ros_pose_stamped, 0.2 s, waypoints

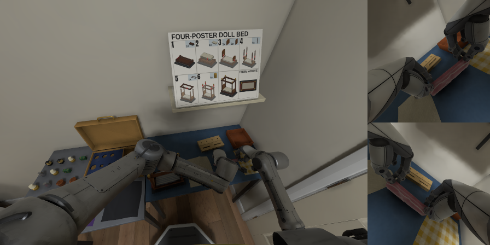R 496 -379 77, 9 8 -99, 97 24 10, 0, tips 18 48 131, 25 61 135, 7 58 134, -11 46 60. L 486 -246 76, 10 -6 -99, -99 7 -10, 0, tips 19 -50 131, 25 -63 135, 6 -59 133, -11 -47 60. Base. Head -4 45. Camera 136 -9 784, 70 -5 -71, -7 -100 0
right_pose: {position: {x: 0.4964, y: -0.3787, z: 0.0771}, orientation: {x: 0.614, y: 0.788, z: 0.057, w: 0.012}}
right_gripper: {position: 0.0000}
right_thumb: {thumb_x: 0.0184, thumb_y: 0.0479, thumb_z: 0.1312}
right_index: {index_x: 0.0252, index_y: 0.0612, index_z: 0.1350}
right_middle: {middle_x: 0.0065, middle_y: 0.0583, middle_z: 0.1339}
right_ring: {ring_x: -0.0107, ring_y: 0.0462, ring_z: 0.0601}
left_pose: {position: {x: 0.4857, y: -0.2460, z: 0.0764}, orientation: {x: -0.678, y: 0.733, z: -0.056, w: 0.016}}
left_gripper: {position: 0.0000}
left_thumb: {thumb_x: 0.0188, thumb_y: -0.0503, thumb_z: 0.1308}
left_index: {index_x: 0.0254, index_y: -0.0634, index_z: 0.1349}
left_middle: {middle_x: 0.0065, middle_y: -0.0588, middle_z: 0.1335}
left_ring: {ring_x: -0.0107, ring_y: -0.0469, ring_z: 0.0602}
base: {forward: 0.0000, left: 0.0000, turn_left: 0.000}
head: {pan: -0.069, tilt: 0.785}

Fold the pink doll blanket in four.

right_pose: {position: {x: 0.4865, y: -0.3799, z: 0.0709}, orientation: {x: 0.613, y: 0.787, z: 0.062, w: 0.018}}
right_thumb: {thumb_x: 0.0194, thumb_y: 0.0619, thumb_z: 0.1252}
right_index: {index_x: 0.0231, index_y: 0.0504, index_z: 0.1309}
right_middle: {middle_x: 0.0066, middle_y: 0.0517, middle_z: 0.1303}
right_ring: {ring_x: -0.0107, ring_y: 0.0454, ring_z: 0.0607}
left_pose: {position: {x: 0.4758, y: -0.2463, z: 0.0704}, orientation: {x: -0.678, y: 0.732, z: -0.061, w: 0.022}}
left_thumb: {thumb_x: 0.0188, thumb_y: -0.0611, thumb_z: 0.1265}
left_index: {index_x: 0.0233, index_y: -0.0524, index_z: 0.1308}
left_middle: {middle_x: 0.0059, middle_y: -0.0534, middle_z: 0.1310}
